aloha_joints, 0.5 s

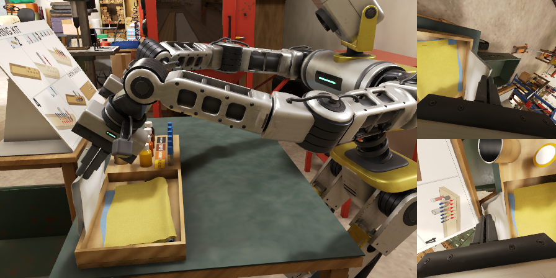R joints 99 -6 -90 35 -110 70 -38, 693 0 177, 60 -1 -80, -79 12 -60, 2. L joints 90 21 -65 40 -104 69 -85, 723 197 176, 56 -26 -79, 79 -11 60, 2. Torso joints 305. Base. Camera 649 778 453, -24 -90 -37, -96 26 -1
[1.571, 0.367, -1.129, 0.707, -1.823, 1.196, -1.486, 0.02, 1.731, -0.104, -1.564, 0.611, -1.921, 1.219, -0.671, 0.02, 0.305, 0.000, 0.000, 0.000]

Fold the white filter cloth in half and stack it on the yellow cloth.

[1.499, 0.495, -1.149, 0.971, -1.861, 1.188, -1.325, 0.00, 1.707, -0.002, -1.588, 0.838, -1.952, 1.216, -0.569, 0.00, 0.305, 0.000, 0.000, 0.000]
